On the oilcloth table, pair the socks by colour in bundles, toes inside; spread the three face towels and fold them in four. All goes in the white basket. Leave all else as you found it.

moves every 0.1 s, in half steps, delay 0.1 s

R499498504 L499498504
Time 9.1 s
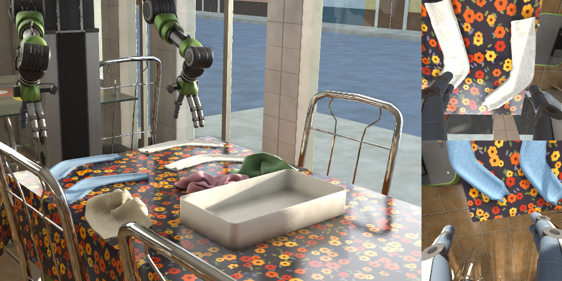C515 R370610696500600500556500417126t500425646i512574647m488574647e355525760 L483619775500600500444500583126t500575645i512426647m488426647e455529831

B502500500
B507499500
B515497500
B523496500
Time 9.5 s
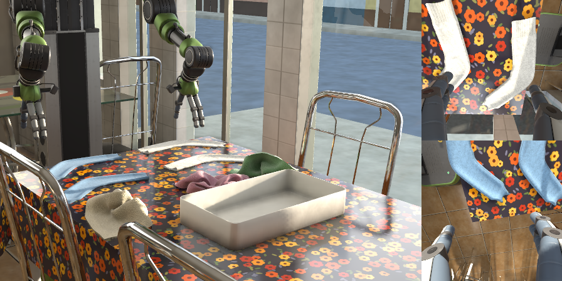C515 R371609695500600500556500417126t500425646i512574647m488574647e356525757 L484618773500600500444500583126t500575645i512426647m488426647e456529828

B530495500
B537494500
B542492500
B546492500
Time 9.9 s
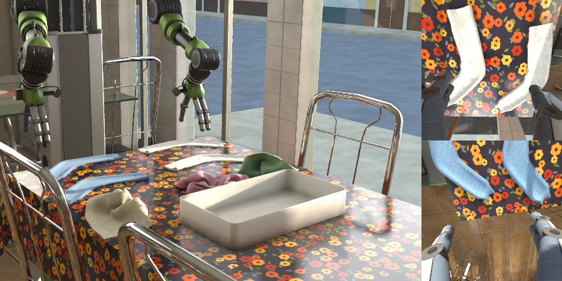C515 R377610682500600500556500417126t500425646i512574647m488574647e361524747 L490618761500600500444500583126t500575645i512426647m488426647e461528818

B549491500
B551491500
B552491501
B552491501
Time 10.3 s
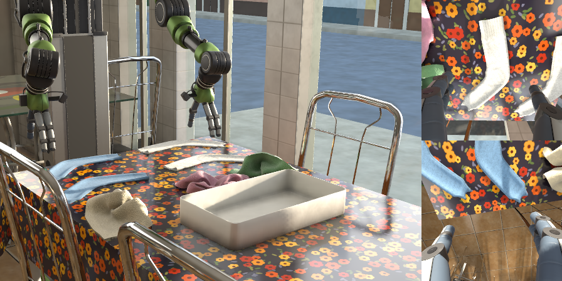C515 R386610661500600500556500417126t500425646i512574647m488574647e371525724 L499619740500600500444500583126t500575645i512426647m488426647e471529795

B551491500
B549492500
B545492500
B540493500
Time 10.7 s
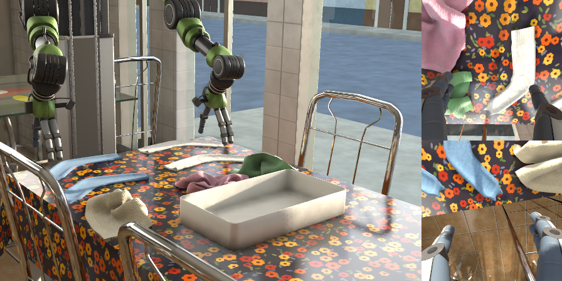C515 R395610643500600500556500417126t500425646i512574647m488574647e378525709 L507619722500600500443500582126t500575645i512426647m488426647e478529780

B534494500
B528495500
R499494506 L499496506 B521496500
B514498500
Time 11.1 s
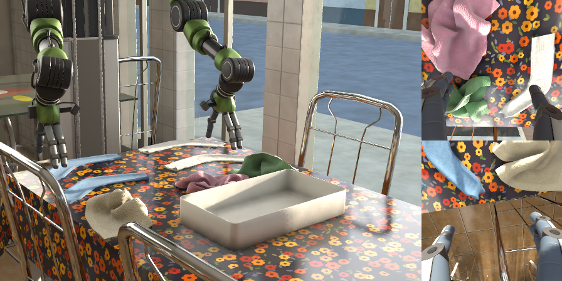C515 R400610631500600500556500417126t500425646i512574647m488574647e384526696 L513619710500600500444500583126t500575645i512426647m488426647e484529767

hold
hold
hold
hold
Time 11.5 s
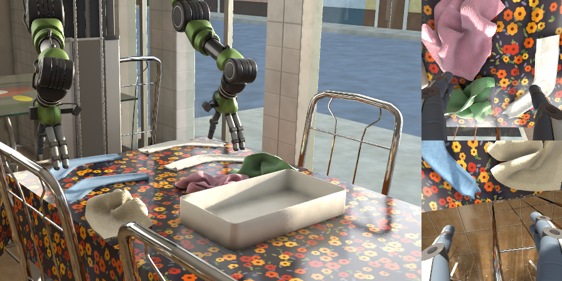C515 R401610629500600500556500417126t500425646i512574647m488574647e386526693 L514619708500600500444500583126t500575645i512426647m488426647e485529764

hold
hold
R504506509485502495500t500503500i500497500m500497500 L499500506493498496500t500497500i500504500m500504500
R505504524471504490500t500512500i500489500m500489500 L497500516485496493500t500488500i500512500m500512500
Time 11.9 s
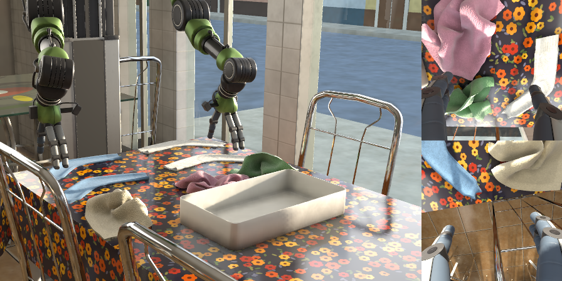C515 R402610628501600498556498417126t500426646i512573647m488573647e385526694 L514619707500600499443501582126t500574646i512427647m488427647e485529764

R504502540460506487500i500488500m500488500 L495500525480496490500t500488500i500512500m500512500
R507496546458508485500t500511499i500489499m500489499 L495498532480494490500t500489500i500511500m500511500
R517504567468514485500t500510499i500490499m500490499 L495500542482490490500t500489500i500511500m500511500
R527512585479520483500t500511500i500489500m500489500 L495504554486484491500t500489500i500511500m500511500
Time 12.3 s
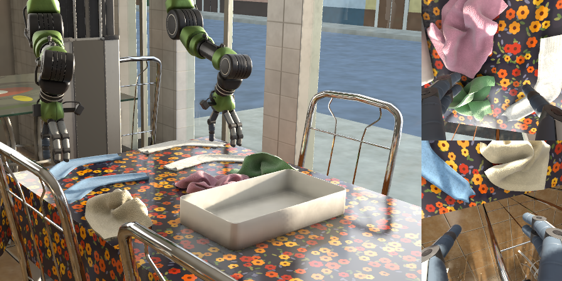C515 R403610636508597475551475418100t500440645i512558647m488558647e379541716 L514619712507599488441514579101t500560646i512442647m488442647e479539777

R536518602491524484500t500512500i500488500m500488500 L493506562487480493500t500489500i500511500m500511500
R536520610497526485500t500513500i500487500m500487500 L492506566487480493500t500489500i500511500m500511500
R536518612503526486500t500507500i500495500m500495500 L490504567493480496500t500489500i500511500m500511500
R536518612507526487500t500508500i500494500m500494500 L490504569496480499500t500497500i500502500m500502500
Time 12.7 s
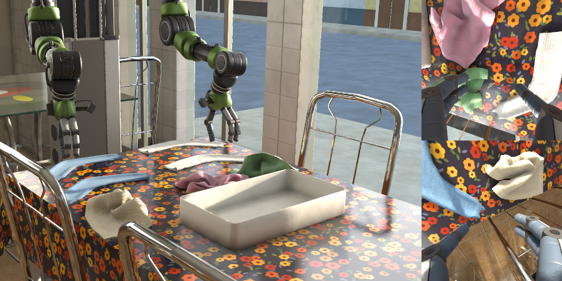C515 R410614653512595470535468412073t500454645i512545646m488545646e374547734 L513620723512598482432522571073t500546646i512455647m488455647e472545792

R536518610510526490500t500503500 L490506569498480502500t500488498i500510499m500510499
R536518610513526495500t500508500i500494500m500494500 L490508567498480500500t500498500i500501500m500501500
R537518608517526497500t500518498i500486499m500486499 L492510566500480500500t500488498i500510499m500510499
R537518608519526498500t500504500i500497500m500497500 L492508566504480503500t500502500i500499500m500499500
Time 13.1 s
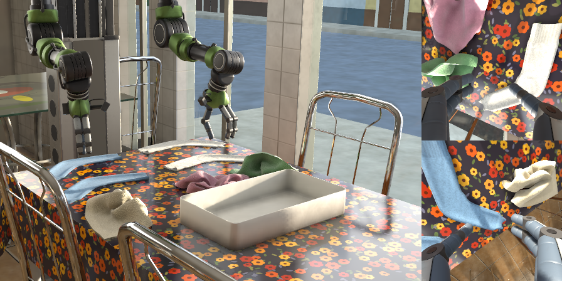C515 R416617673511596475519473406057t500464645i512538646m488538646e370548745 L511621734514597482424522561060t500539645i512461647m488461647e466547802

R537518608518528500500t500495500i500502500m500502500 L490508565504480503500i500499500m500499500
R538520610518528502500 L490508565502482502500t500505501
R538518610517528506500 L490510565502482502500
R538518610517528506500 L490510565504482503500
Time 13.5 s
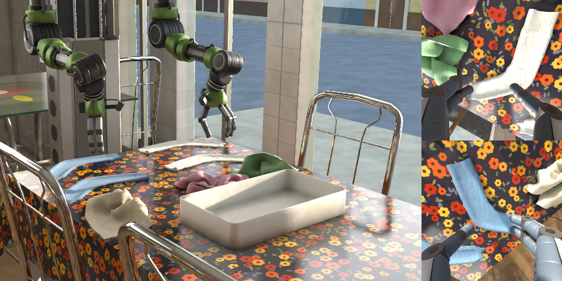C515 R422620690507598482505482402062t500460645i512539646m488539646e368549750 L510622744514598485418520554063t500541645i512461647m488461647e463548808

R536518610514528509500 L488510565504482503500
R537518608512528509500 L488510565502482502500
R537518608509528506500 L489512563504482503500
R536518610508528502500 L491512563505480505500
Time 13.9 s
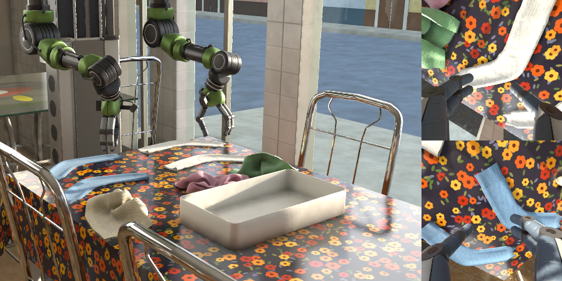C515 R429623709499599490489490401064t500459645i512540646m488540646e365548753 L508624756514598488412518545063t500541646i512460647m488460647e457549814

R536518610504528499500 L489512563505482505500
R536518610502528498500 L488512565504482503500
R538518610502530498500 L486514565503482505500
R536518610503530496500 L489516563505482505500
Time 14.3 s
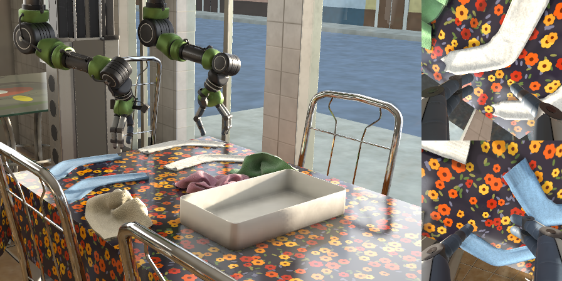C515 R436627730497600492470492405064t500459645i512540646m488540646e358548756 L506627768512599492407514533063t500541646i512460647m488460647e451548819

R536518610505528497500 L489516563505482507500
R537520608505528497500 L489516563503484505500
R539520608505528497500 L489518563503484507500
R539518608503530495500 L489518563505484507500
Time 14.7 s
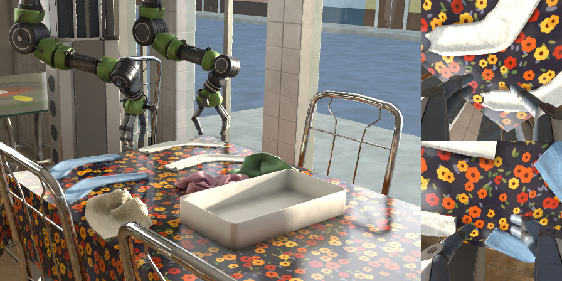C515 R442630747496600495456494411064t500459645i512540646m488540646e356548754 L505630778509599495404510525063t500541646i512460647m488460647e447548821

R539518608503530495500 L489518563505482507500
R539518608505528495500 L487518563505482507500
R536516602505526495500 L488518557503484507500
R534514593505524495500 L489516551501486504500
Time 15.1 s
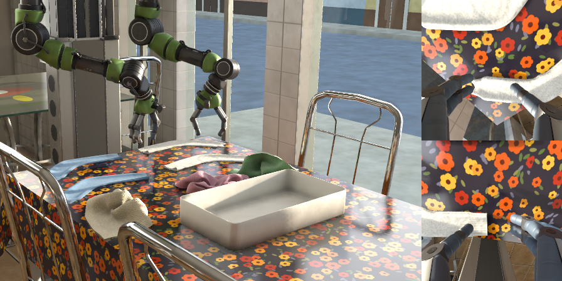C515 R448633766497600497441496420064t500459645i512540646m488540646e358548751 L503633789505600498401505515063t500541646i512460647m488460647e444547820

R528512573503520495500 L491514543501490504500
R521508556503516495500 L491510533502492502500
R509506533 L494506519
hold
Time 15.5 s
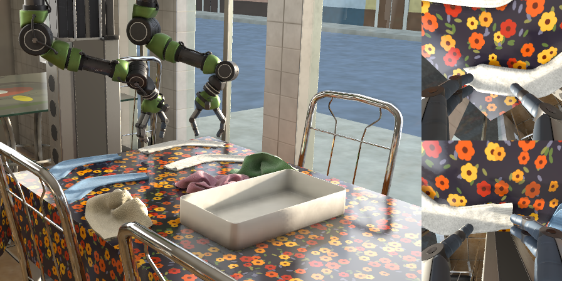C515 R453635779499600499431499427064t500459645i512540646m488540646e362548751 L501636796502600499400502509063t500541646i512460647m488460647e441547819

hold
R500498500 L500498500
hold
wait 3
L498498502
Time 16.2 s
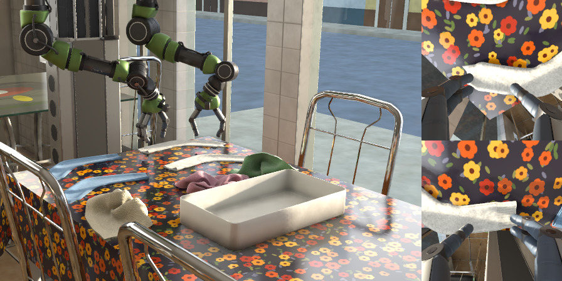C515 R454636780500600500431500428064t500459645i512540646m488540646e363548751 L501636797503600499400503508063t500541646i512460647m488460647e441547819

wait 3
R498504500 L500504502
R498510500 L500510500500500502500
R498518500 L500516500
R498522502 L498522500502500502500
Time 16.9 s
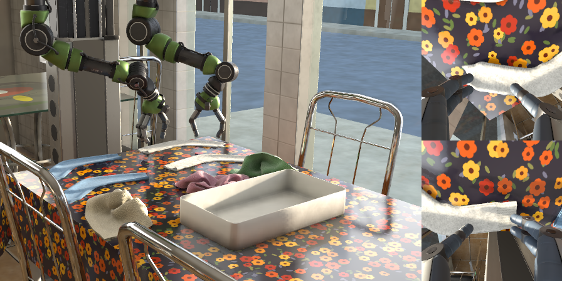C515 R453637780500600500431500428064t500459645i512540646m488540646e363548751 L501637797502600499400502508063t500541646i512460647m488460647e442547819

R498526502 L498526502502500502500
R498524502 L498526502502500502500
R496522501 L500520500
R498514502 L498514500
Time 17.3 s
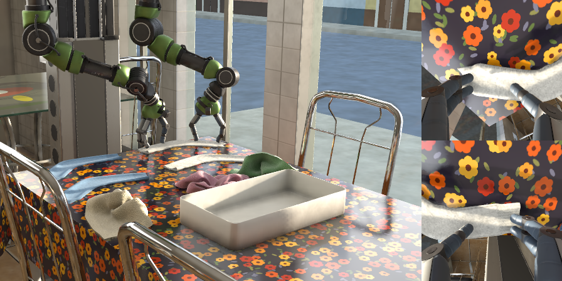C515 R453641780500600500431500428064t500459645i512540646m488540646e365549751 L501641797501600500400501508063t500541646i512460647m488460647e444547818

R498508500
hold
hold
hold
hold
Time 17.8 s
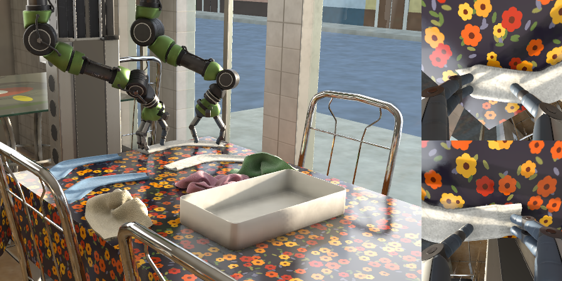C515 R453643780500600500431500428064t500459645i512540646m488540646e365549751 L501642797500600500400500508063t500541646i512460647m488460647e445548818

hold
R498498502
R497498504 L498500502
hold
R498500502
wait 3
R498502500 L500502500
hold
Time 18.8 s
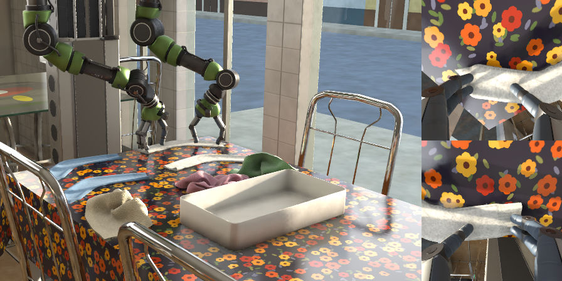C515 R453643780500600500431500428064t500459645i512540646m488540646e365549751 L501643797500600500400500508063t500541646i512460647m488460647e445548818

L500504500
R500502502
R500504502 L498504500
hold
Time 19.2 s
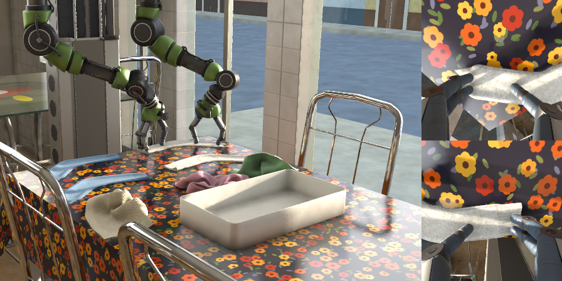C515 R453643780500600500431500428064t500459645i512540646m488540646e365549751 L501643797500600500400500508063t500541646i512460647m488460647e445548818

hold
R498500500
L498500502
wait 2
Rt500505500i500495500m500495500 Lt500495500i500505500m500505500
R500502500 L498502500
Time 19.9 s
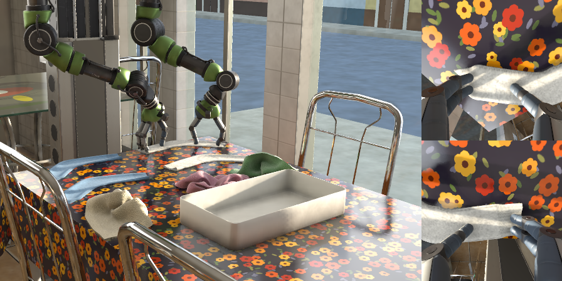C515 R453644780500600500431500428064t500459645i512540646m488540646e366549751 L501644797500600500400500508063t500541646i512460647m488460647e445548818

R500504502t500505500i500495500m500495500 Lt500495500i500505500m500505500
R500506502t500505500i500495500m500495500 L500502500t500495500i500505500m500505500
Rt500505500i500495500m500495500 Lt500495500i500505500m500505500
Rt500505500i500495500m500495500 Lt500495500i500505500m500505500
